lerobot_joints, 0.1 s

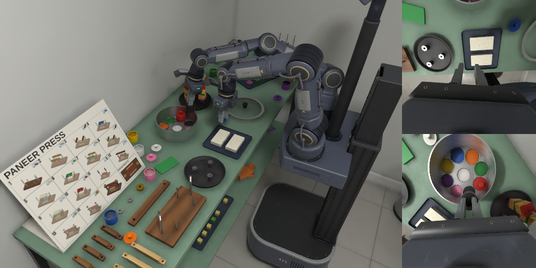R joints -25 74 28 36 -42 76 -2, 615 144 138, 14 15 -98, 72 -70 0, 13. L joints -7 11 -4 109 -22 61 2, 405 242 186, 4 -1 -100, -21 -98 0, 26. Torso joints 525. Base. Camera 15 1279 1067, 32 -68 -66, -90 -44 1
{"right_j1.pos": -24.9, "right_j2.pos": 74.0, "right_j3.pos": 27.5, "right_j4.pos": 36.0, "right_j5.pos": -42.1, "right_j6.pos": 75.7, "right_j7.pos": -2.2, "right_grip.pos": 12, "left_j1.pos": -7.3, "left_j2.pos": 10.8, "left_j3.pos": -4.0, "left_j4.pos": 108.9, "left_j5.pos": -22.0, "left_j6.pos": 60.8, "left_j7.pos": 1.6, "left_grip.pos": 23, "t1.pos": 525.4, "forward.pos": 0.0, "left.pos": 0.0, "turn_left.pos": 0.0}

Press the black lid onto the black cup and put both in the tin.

{"right_j1.pos": -25.3, "right_j2.pos": 74.8, "right_j3.pos": 27.5, "right_j4.pos": 34.4, "right_j5.pos": -42.2, "right_j6.pos": 75.9, "right_j7.pos": -3.0, "right_grip.pos": 0, "left_j1.pos": -7.3, "left_j2.pos": 10.8, "left_j3.pos": -4.0, "left_j4.pos": 108.9, "left_j5.pos": -22.0, "left_j6.pos": 60.8, "left_j7.pos": 1.5, "left_grip.pos": 23, "t1.pos": 525.5, "forward.pos": 0.0, "left.pos": 0.0, "turn_left.pos": 0.0}
